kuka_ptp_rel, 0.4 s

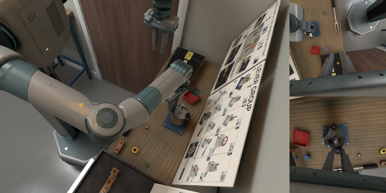R joints 75 13 -88 78 -104 85 -86, 654 -10 117, 0 0 -100, -48 -88 0, 21. L joints 113 34 -112 115 104 -75 -27, 535 149 317, 0 0 -100, -98 21 0, 28. Torso joints 846. Base. Camera 661 -497 903, -16 54 -83, 96 29 0

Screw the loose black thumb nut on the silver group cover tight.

R: PTP_REL {A1 -2.09, A2 -0.09, A3 3.46, A4 0.17, A5 -2.66, A6 2.37, A7 46.89}
R: GRIP(12.3)
